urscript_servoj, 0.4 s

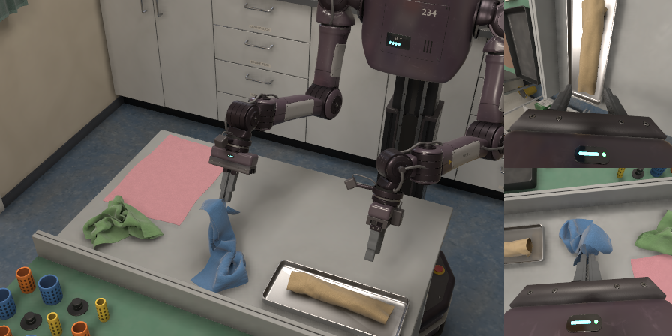R joints 19 -3 17 96 -4 -82 -12, 621 -316 997, 53 -1 -85, -1 -100 1, 3. L joints 30 5 -24 83 -34 -80 -33, 633 71 973, 47 0 -88, -88 0 -47, 60. Torso joints 830. Base. Camera 1717 273 2069, -71 -33 -62, -42 91 -1
servoj([0.3230, -0.0516, 0.2896, 1.6833, -0.0774, -1.4395, -0.2157]) # right
rq_move(248) # right
servoj([0.5198, 0.0881, -0.4170, 1.4474, -0.5906, -1.4013, -0.5735]) # left
rq_move(116) # left
set_torso([0.830])
set_base([0.000, 0.000, 0.0000])

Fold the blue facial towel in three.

servoj([0.3243, -0.0523, 0.2902, 1.6875, -0.0766, -1.4447, -0.2173]) # right
rq_move(243) # right
servoj([0.5187, 0.0843, -0.4103, 1.4540, -0.5952, -1.4098, -0.5749]) # left
